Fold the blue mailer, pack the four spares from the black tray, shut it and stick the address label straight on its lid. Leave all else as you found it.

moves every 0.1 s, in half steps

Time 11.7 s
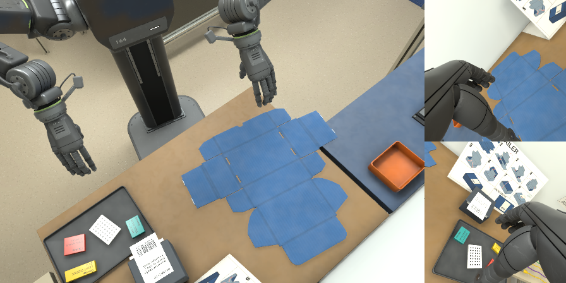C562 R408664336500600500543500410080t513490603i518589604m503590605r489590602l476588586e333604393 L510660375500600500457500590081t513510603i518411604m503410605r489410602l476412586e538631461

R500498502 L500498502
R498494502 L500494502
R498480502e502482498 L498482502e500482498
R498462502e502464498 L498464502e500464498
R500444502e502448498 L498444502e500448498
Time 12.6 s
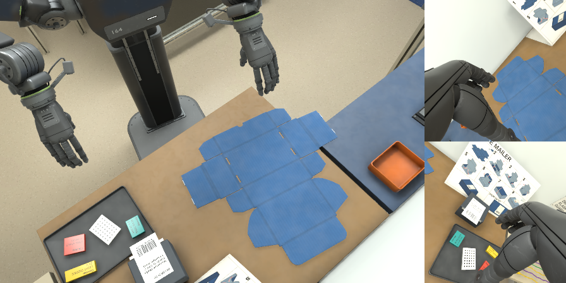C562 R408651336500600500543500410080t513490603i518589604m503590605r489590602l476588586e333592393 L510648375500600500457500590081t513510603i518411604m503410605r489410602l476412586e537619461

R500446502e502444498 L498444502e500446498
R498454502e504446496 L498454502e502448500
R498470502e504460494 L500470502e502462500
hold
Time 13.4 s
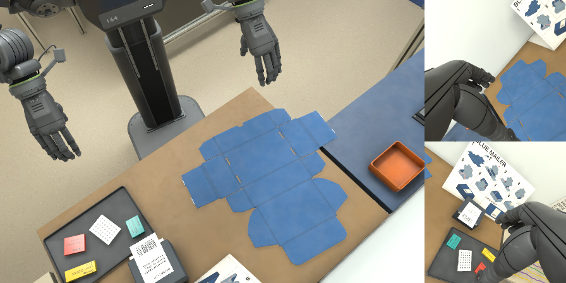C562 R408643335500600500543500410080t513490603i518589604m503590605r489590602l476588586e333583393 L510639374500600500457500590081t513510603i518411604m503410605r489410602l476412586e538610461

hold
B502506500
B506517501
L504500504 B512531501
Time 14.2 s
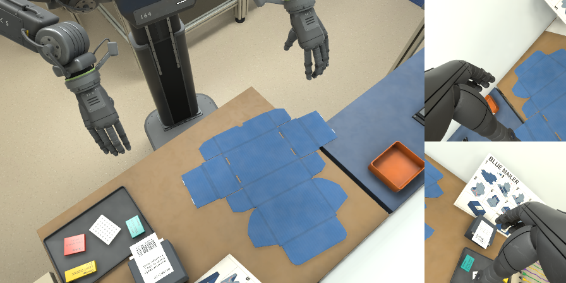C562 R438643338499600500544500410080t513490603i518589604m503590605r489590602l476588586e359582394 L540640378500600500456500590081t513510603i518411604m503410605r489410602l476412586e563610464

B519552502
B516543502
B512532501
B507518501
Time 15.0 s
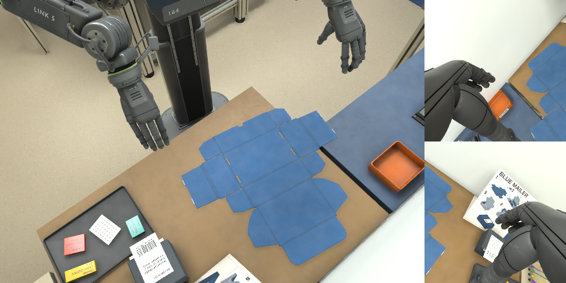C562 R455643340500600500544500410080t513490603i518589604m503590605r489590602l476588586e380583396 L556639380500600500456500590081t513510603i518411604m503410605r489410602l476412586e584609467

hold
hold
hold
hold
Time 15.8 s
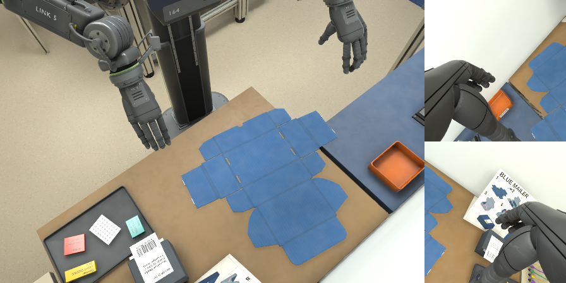C562 R456643340500600500544500410080t513490603i518589604m503590605r489590602l476588586e380583396 L558639380500600500456500590081t513510603i518411604m503410605r489410602l476412586e584609467

hold
Li499500500m500506500r500501500
Li498500500m500528495r500517501l501507503
Li496500500m501547477r501544490l503531505
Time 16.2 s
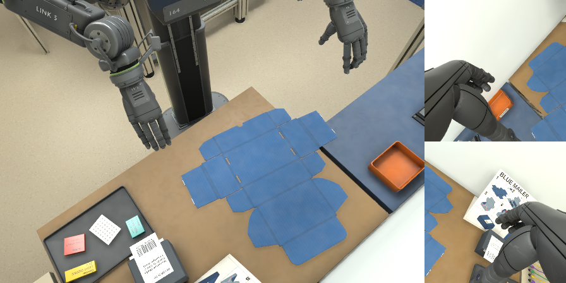C562 R456643340500600500544500410080t513490603i518589604m503590605r489590602l476588586e380583396 L558639380500600500456500590079t513510603i516411604m503427604r489419603l477416588e584610467

Li496500500m502544463r502554465l506551489
Lm502526466r502539456l505547465
Ll503525460
Lm500502493l501506475
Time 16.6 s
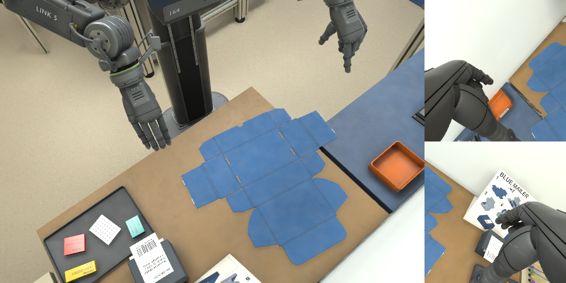C562 R456643340500600500544500410080t513490603i518589604m503590605r489590602l476588586e380583396 L558639380500600500456500590060t513511603i513412604m505463567r492467560l482468555e584610467

Lm500501495l500499491
Lm500500496r500499496l501500497
Ri499500500m500494500r500499500
Ri497500500m500472495r500483501l501493503 Lr500500498l500500499
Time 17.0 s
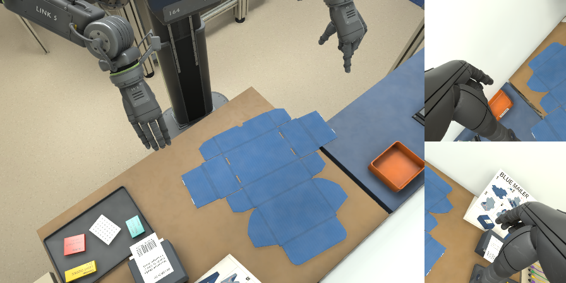C562 R456643340500600500544500410080t513490603i517589604m503586605r489589602l476588586e380583396 L558639380500600500456500590060t513511603i513412604m505463563r492466556l482467550e584610467

Ri496500500m501453477r501456489l503469505 Lr500500499
Ri496500500m502455463r502446464l506449489
Rm502474466r502462455l505453465
Rr501485464l503475460
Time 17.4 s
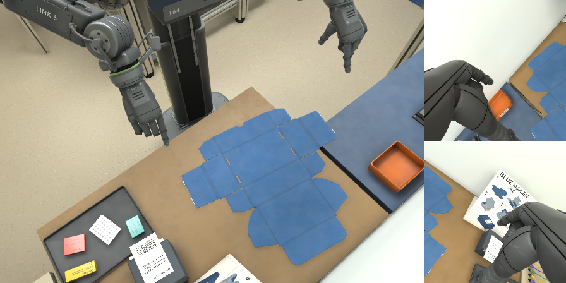C562 R456643340500600500544500410060t513490603i513588604m505537569r491533565l483533568e380583396 L558639380500600500456500590060t513511603i513412604m505463562r492466556l482467550e584610467

Rm500498492l501494475
Rm500499495r500500496
Rm500500496r500500499l501500498
R494500500r500501499
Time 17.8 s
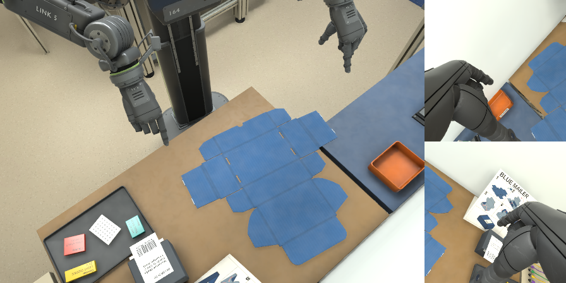C562 R456643340500600500544500410060t513489603i513588604m505536563r491533557l482532552e380583396 L558639380500600500456500590060t513511603i513412604m505463562r492466556l482467550e584610467

R482500493500500498500
R463502479500502494500l500500499
R443506466500504490500
R420516457499504486500l500500499e438554509
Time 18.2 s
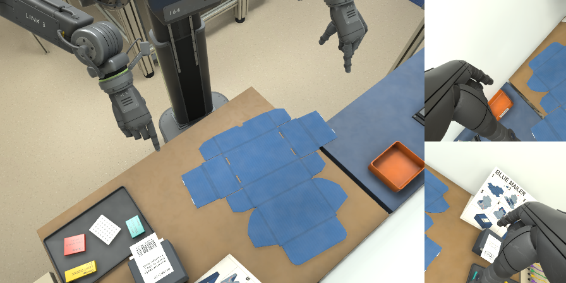C562 R450643336503600500543499410060t513489603i513588604m505537562r491534556l482532551e376586396 L558639380500600500456500590060t513511603i513412604m505463562r492466556l482467550e584610467

R402530450499504482500e426574513
R390548448501502478500e419596515
R384574451501502476500e417622517
R388602459501500474500e423642519
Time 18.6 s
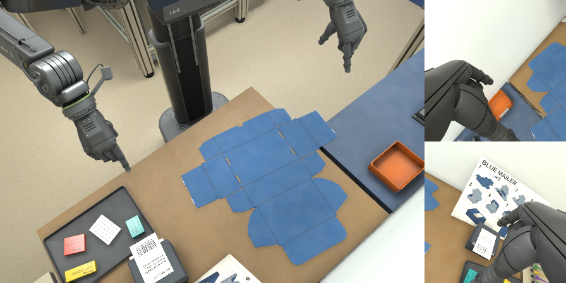C562 R433652327516599501542494409060t513489603i513588604m505537562r491534556l482532550e362601399 L557639380500600500456500590060t513511603i513412604m505463562r492466556l482467550e584609467

R405634468503496474500
R433664483503490472500
R472688499503484472500e477696517
R519704517501480470500e505706514
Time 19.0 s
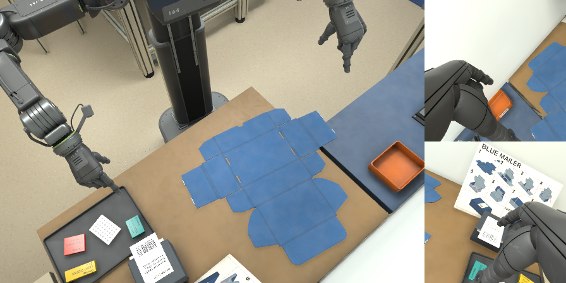C562 R423678324532595504545488412060t513489603i513588604m505537562r491534556l482532550e353630402 L557639380500600500456500590060t513511603i513412604m505463562r492466556l482467550e584609467

R557694514497476476500e536698503
R584666493491472484500e569682481
R611630471486466495500e600652456
R645600462482460503500e625620435
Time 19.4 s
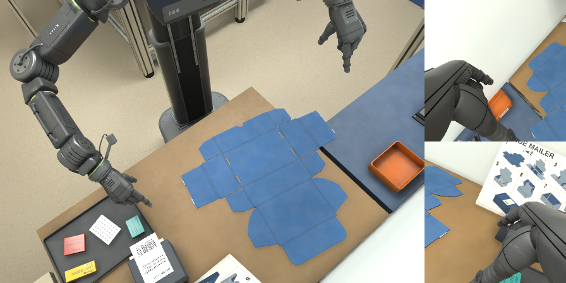C562 R436705322540592506558480421060t513489603i513588604m505537562r491534556l482532550e362660400 L557639380500600500456500590060t513511603i513412604m505463562r492466556l482467550e584609467

R675572467478452507500e643588422
R693544476474446511500e651556418
R696516484471444513500e651528420
R686494492469446513500e643506426
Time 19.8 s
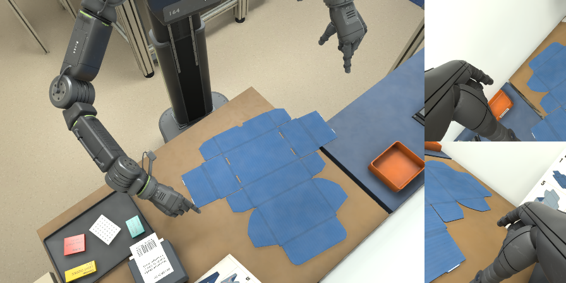C562 R466714318533594505580475445060t513489603i513588604m505537562r491534556l482532550e385672388 L558639380500600500456500590060t513511603i513412604m505463562r492466556l482467550e584609467

R668480497469450515500e632490437
R642472500471456513500e614480447
R612470501473464513500e592474460
R580474503478472509500e569476471
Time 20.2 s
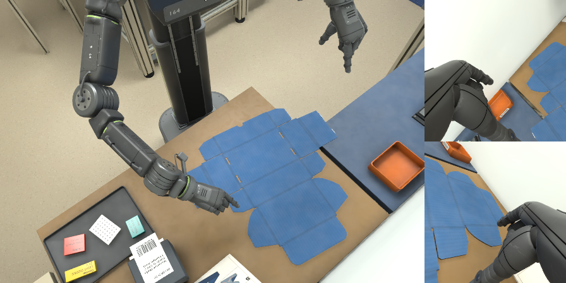C562 R489711317525597497592475470060t513489603i513588604m505537562r491534556l482532550e404670378 L558639380500600500456500590060t513511603i513412604m505463562r492466556l482467550e584609467

R548480504486484507500
hold
hold
R500496502498498500500
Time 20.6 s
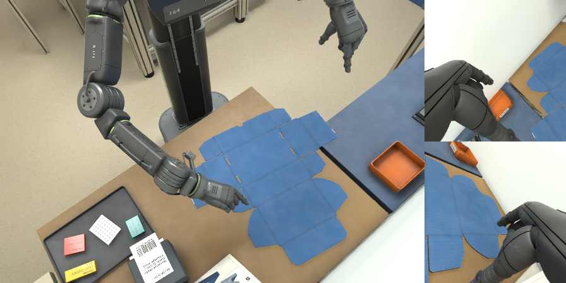C562 R494709317523597495594476476060t513489603i513588604m505537562r491534556l482532550e409668376 L558639380500600500456500590060t513511603i513412604m505463562r492466556l482467550e584609467

hold
hold
L498502502500502500500i500501500
L490522498500514500500t500495501i500505501
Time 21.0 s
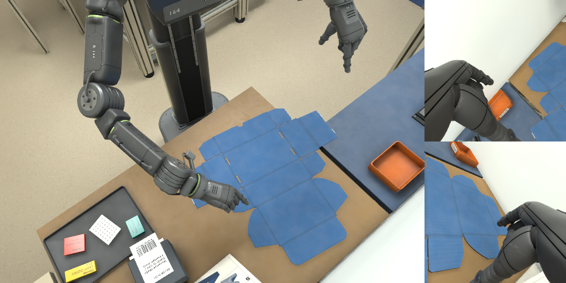C562 R494709317523597494594476477060t513489603i513588604m505537562r491534556l482532550e409668376 L558640380500600500456500590059t513511603i513414605m505463562r492466556l482467550e584609467

L480544493500530500500i500505501
L472562489500542500500t500495501e506528496
L469570487500546500500t500495501i500499500
L467572487498548500500t500482502i500512501m500500498r500500498l500499498
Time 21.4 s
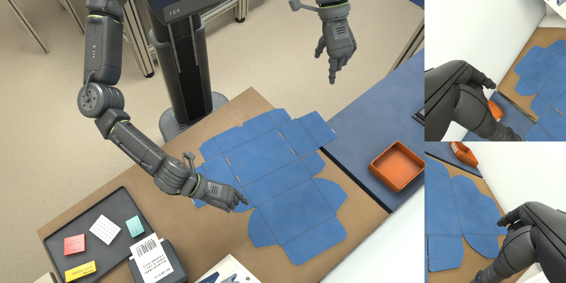C562 R494709317523597494594476477060t513489603i513588604m505537562r491534556l482532550e409668376 L553649378500600501477499597049t513504605i513421607m505463562r492466556l482467550e585613467

L467572487498548500500t500498500i500498499m500501500r500499500l500499500
L467572487498548500500t500485501i500511501m500500499r500500499l500500499
L467572487500548502500t500508499i500491498m500500501r500500501l500500501
L467572485500548502500t500506499
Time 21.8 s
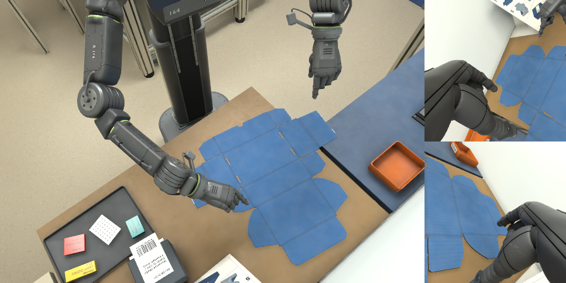C562 R494709317523597494594476477060t513489603i513588604m505537562r491534556l482532550e409668376 L548661376500600501504499600039t513496606i513425607m505463562r492466555l482467549e585619466

L469572485500548500500
L469572487498546500500e495536476
L469572487498546500500e493532474
L467572487498546502500
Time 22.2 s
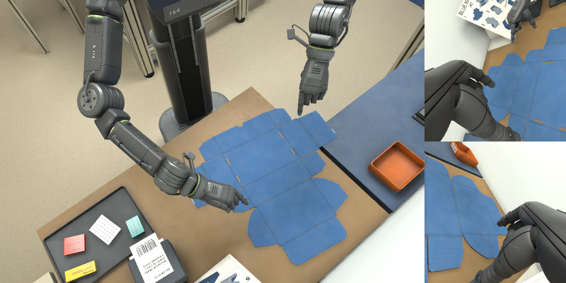C562 R494709317523597494594476477060t513489603i513588604m505537562r491534556l482532550e409668376 L543673373500600500530500595049t513503605i513418605m505463562r492466556l482467550e585625462

L467572487500548500500
L469572487500548500500
L467572487500548500500
L469572487498548500500
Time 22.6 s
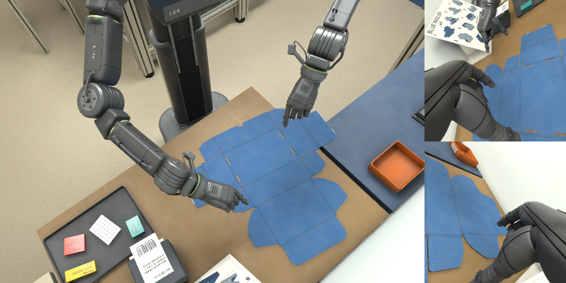C562 R494709317523597494594476477060t513489603i513588604m505537562r491534556l482532550e409668376 L538685370500600501555499584050t513503605i513418605m505463562r492466556l482467550e583631457

L467572487498546500500
L467572487498546500500
L467572487500546500500
L469572485500548500500
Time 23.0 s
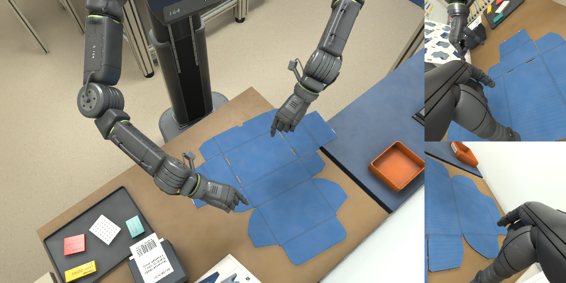C562 R494709317523597494594476477060t513489603i513588604m505537562r491534556l482532550e409668376 L533697368500600500575499566050t513503605i513418605m505463562r492466556l482467550e579640451

L471568487500546500500
L478548491498534500500e471532469
R500498502 L488526498498518500500
hold
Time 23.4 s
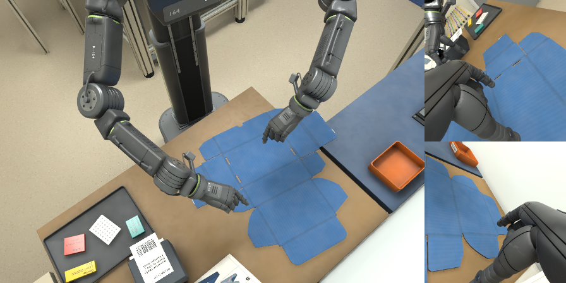C562 R494709317523597494594476477060t513489603i513588604m505537562r491534556l482532550e409668376 L530705366500600500586500552050t513503605i513418605m505463562r492466556l482467550e574646445

L498500504
hold
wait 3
L498496502
hold
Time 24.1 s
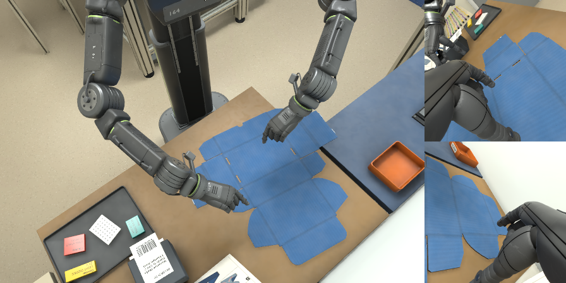C562 R494709317523597494594476477060t513489603i513588604m505537562r491534556l482532550e409668376 L530705366500600500586500552050t513503605i513418605m505463562r492466556l482467550e574646445

hold
hold
R500506504t500503501i500497501 L500534504
R500514504500500502500t500508501i500492499 L502568506
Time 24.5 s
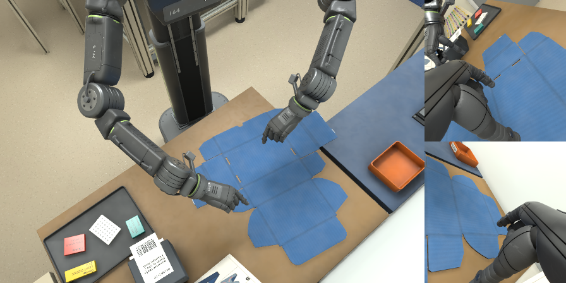C562 R494709317523597494594476477058t513491604i513586605m505537562r491534556l482532550e409668376 L530707366500600500586500552050t513503605i513418605m505463562r492466556l482467550e574646445

R502522504t500510498i500488493 L502594508
R502524504500500504500t500511493i500488489 L504600508
R502524504t500511487i500490487 L502592506e476546493
R502522506500500504500t500510488i500497494 L502578506
